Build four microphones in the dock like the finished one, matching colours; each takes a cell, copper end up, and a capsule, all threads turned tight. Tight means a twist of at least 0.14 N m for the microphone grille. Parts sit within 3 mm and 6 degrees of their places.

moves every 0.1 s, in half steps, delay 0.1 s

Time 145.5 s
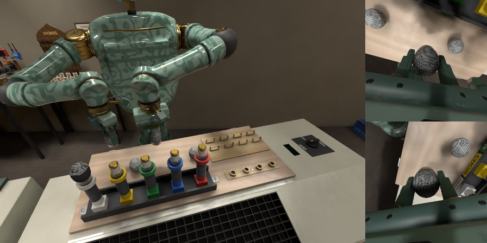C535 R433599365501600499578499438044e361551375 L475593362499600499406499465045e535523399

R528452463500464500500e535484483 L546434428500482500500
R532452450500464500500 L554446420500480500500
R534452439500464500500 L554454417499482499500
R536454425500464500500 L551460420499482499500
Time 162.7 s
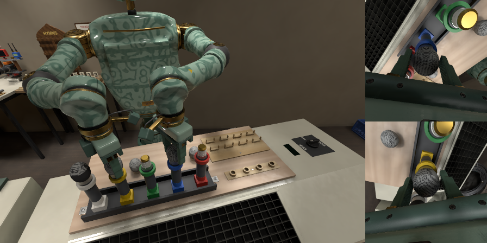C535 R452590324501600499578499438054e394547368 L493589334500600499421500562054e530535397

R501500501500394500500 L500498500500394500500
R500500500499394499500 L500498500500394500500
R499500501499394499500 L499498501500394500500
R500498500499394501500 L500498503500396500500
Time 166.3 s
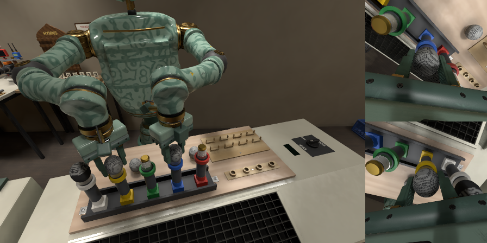C535 R452590324501600499416500446044e392536366 L493589334499600499584501554045e528544398

R499502501500608500500 L500502503500608500500
R499502501499608501500 L500502503500608500500
R499502501499608501500 L499502501500608500500
R497502500500608500500 L500502500500608500500
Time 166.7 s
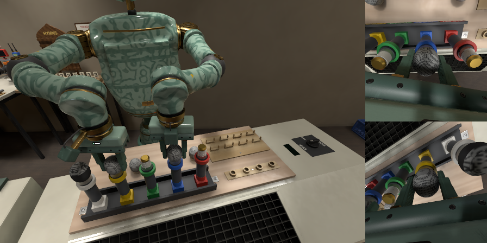C535 R452590325501600499403501523044e392532366 L493589335499600499597500477045e526547398

R497502500501602501500 L499502501500602500500
R499502501501564501500 L499502501500564500500
R499502501500524503500 L499502501501524501500
L499502501501504501500
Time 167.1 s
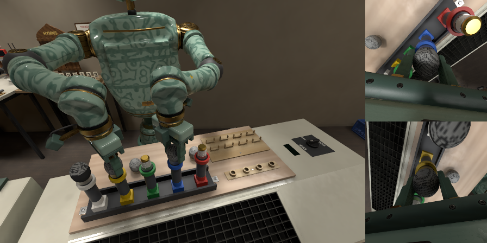C535 R452590324501600499432502573044e392530366 L493589334500600499569499428045e525548398

hold
R500500500500500500500
hold
hold
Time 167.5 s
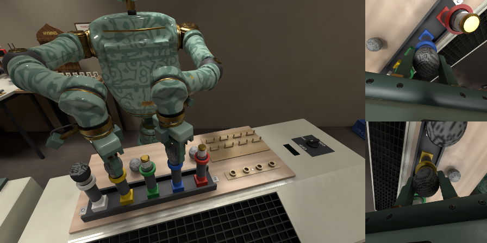C535 R452590324501600499432502574044e392530366 L493589334500600499568500427045e525548398

hold
R499500501500482500510 L499502501500484500510
R497502503501462501500 L499502501500464500509
R499500501500434500500 L499500501500434500500
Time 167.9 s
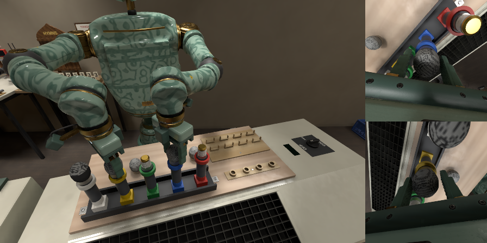C535 R452590324501600499423501564054e392531366 L493590334500600499576499435055e526548398

R501498501500410500500 L499498501500408500500
R501498501499398501500 L499498501500396500500
R499500501499394501500 L500498500500394500500
R499500501500394500500 L500498500500394500500
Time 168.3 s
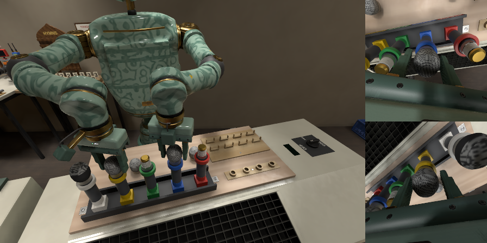C535 R452590324501600499401500488054e392535366 L493590334500600500599500512054e527546398

R500500500500394500500 L500500500500396500500
R501498501500396500500 L501498501500396500500
R501500501500394500500 L501498501500394500500
R501498501500394500500 L499498501500394500500
